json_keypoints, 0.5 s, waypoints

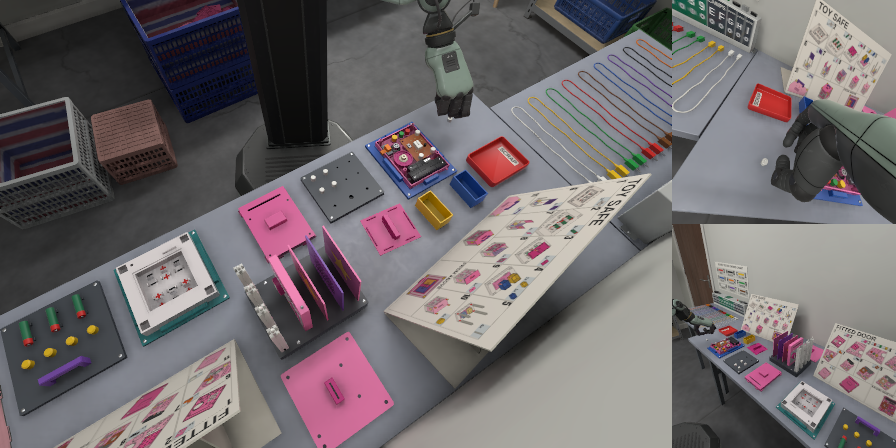R 329 409 56, -3 13 -99, 98 20 -1, 6, tips 22 38 128, 24 75 130, 8 52 89, -13 48 79. Base. Camera 988 53 770, -45 5 -89, 9 100 1
{"arm": {"points": [333.4, 393.9, 175.1, 316.5, 406.7, 56.3, 342.4, 412.0, 56.1], "thumb": [22.2, 37.9, 128.1], "index": [24.0, 75.0, 130.3], "middle": [7.6, 52.0, 88.8], "ring": [-13.3, 48.3, 79.4]}, "base": [0.0, 0.0, 0.000]}

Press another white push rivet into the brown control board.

{"arm": {"points": [344.2, 375.7, 151.5, 311.5, 416.7, 42.6, 337.5, 427.1, 42.3], "thumb": [22.3, 37.0, 128.2], "index": [24.0, 75.8, 130.3], "middle": [7.5, 52.1, 89.1], "ring": [-13.3, 48.4, 79.7]}}
